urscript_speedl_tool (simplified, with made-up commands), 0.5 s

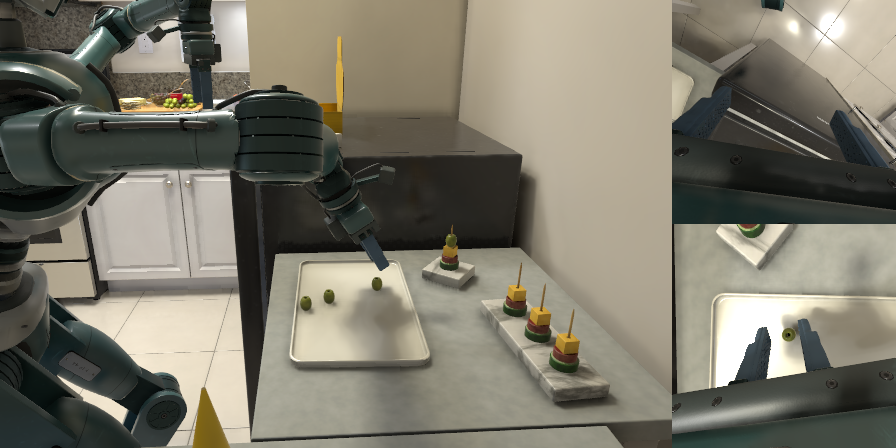R 72 363 808, 48 87 13, 27 0 -96, 31. L -286 122 1098, 0 100 0, -40 0 92, 110. Base. Camera 430, 0 35 94, 100 0 0

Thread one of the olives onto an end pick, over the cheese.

right: speedl(in_tool([-0.024, 0.004, 0.045, 0.00, 0.00, 0.00]), a=5)
right: rq_move(191)
left: speedl(in_tool([0.000, 0.000, 0.000, 0.00, 0.00, 0.00]), a=5)
left: rq_move(0)
set_base([0.000, 0.000, 0.000])
